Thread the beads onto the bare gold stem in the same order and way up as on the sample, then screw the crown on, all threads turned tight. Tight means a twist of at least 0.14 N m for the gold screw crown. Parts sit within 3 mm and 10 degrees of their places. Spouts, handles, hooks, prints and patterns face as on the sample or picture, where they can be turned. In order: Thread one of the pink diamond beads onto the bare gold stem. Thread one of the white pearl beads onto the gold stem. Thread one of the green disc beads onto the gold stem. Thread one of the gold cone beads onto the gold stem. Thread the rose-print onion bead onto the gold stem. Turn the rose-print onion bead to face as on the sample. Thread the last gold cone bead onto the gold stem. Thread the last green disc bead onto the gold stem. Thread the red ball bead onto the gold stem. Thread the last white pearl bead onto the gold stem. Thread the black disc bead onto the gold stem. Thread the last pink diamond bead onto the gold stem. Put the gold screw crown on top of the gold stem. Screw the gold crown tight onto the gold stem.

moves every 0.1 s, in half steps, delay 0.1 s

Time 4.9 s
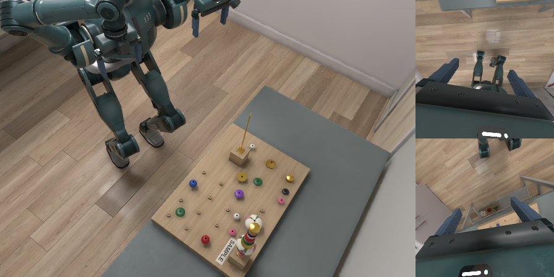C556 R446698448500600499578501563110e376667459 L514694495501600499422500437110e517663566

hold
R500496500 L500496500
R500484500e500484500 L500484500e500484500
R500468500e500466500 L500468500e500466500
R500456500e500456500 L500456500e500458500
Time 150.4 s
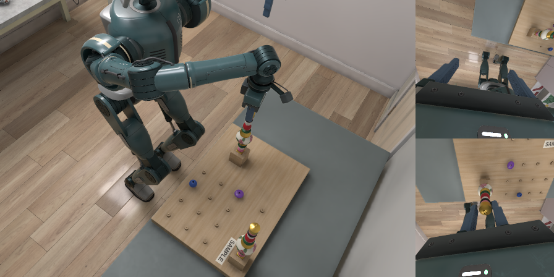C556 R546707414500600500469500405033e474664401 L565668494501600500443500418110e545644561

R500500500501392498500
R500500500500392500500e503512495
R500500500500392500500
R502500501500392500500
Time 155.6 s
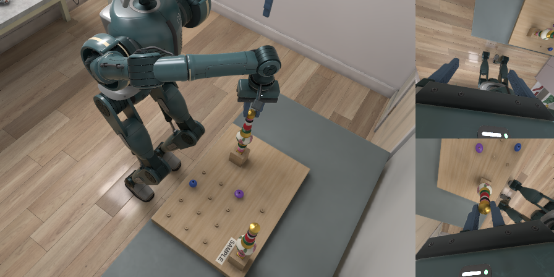C556 R546707414499600500400499506025e473657406 L564668494501600500443500418110e545644561

R501500498500612500500
R500500500500606500500e497480522
R500500500500568500500
R500500500500528500500
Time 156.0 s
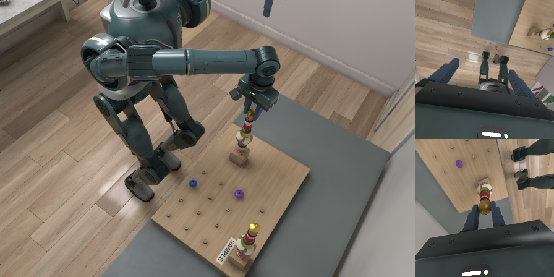C556 R547707414500600500432500573026e472654409 L565668494501600500443500418110e545644561

hold
R500500500500508500500
hold
R500500500500508500513
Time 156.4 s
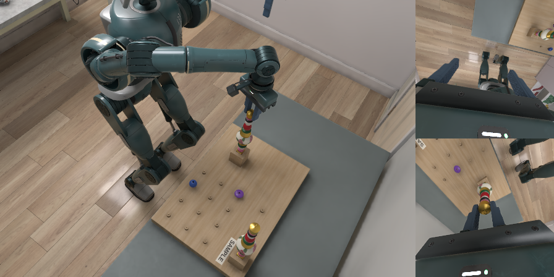C556 R547707414500600500439500580025e472653410 L565668494501600500443500418110e545644561

hold
hold
hold
R500498500500500500532
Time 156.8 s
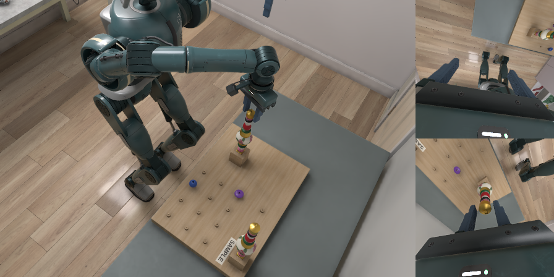C556 R547707414500600500442500581038e472653410 L565668494501600500443500418110e545644561

R500482500
R500460500
R500442500
R500434500
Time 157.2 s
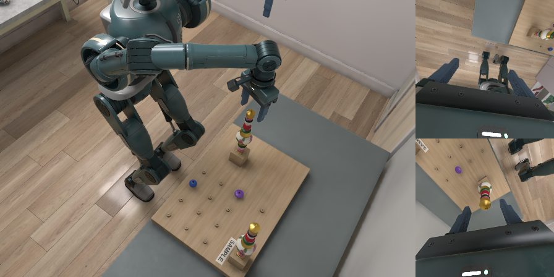C556 R547701414500600500442500581069e472652411 L565668494501600500443500418110e545644561

R500442500
R500458500
R500478500
hold
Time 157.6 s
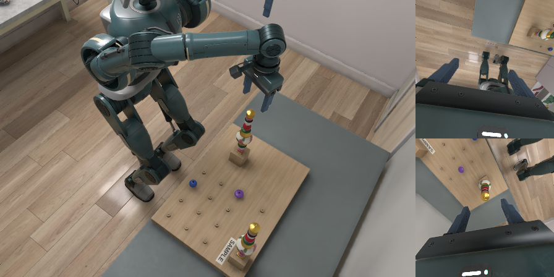C556 R546690414500600500442500581070e473650414 L565668494501600500443500418110e545644561

R500500500
hold
hold
hold
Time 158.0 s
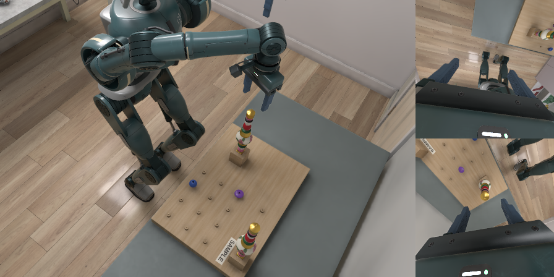C556 R546690414500600500442500581070e473650415 L565668494501600500443500418110e545644561

hold
hold
hold
hold
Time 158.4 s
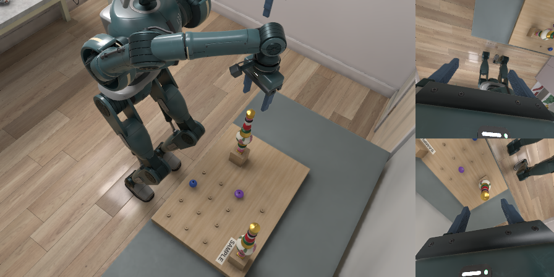C556 R546690414500600500442500581070e473650415 L565668494501600500443500418110e545644561

done
